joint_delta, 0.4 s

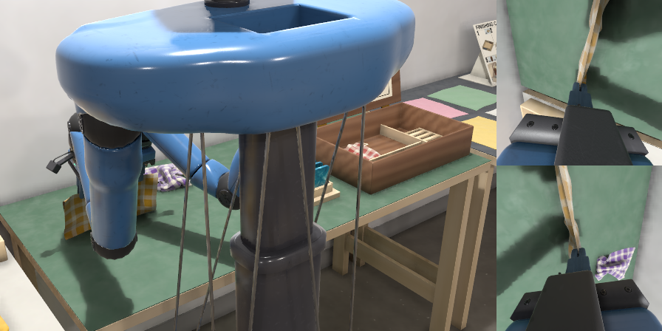R joints -23 21 104 -8 -108 -70, 562 -43 930, 32 0 -95, 95 -1 32, 2. L joints -14 19 109 -4 -109 -79, 564 115 931, 31 0 -95, -95 1 -31, 2. Torso joints 648. Base. Camera -866 615 1678, 73 -54 -42, -59 -80 -1

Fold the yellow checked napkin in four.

R477430556480542517501 L485425559486550512501
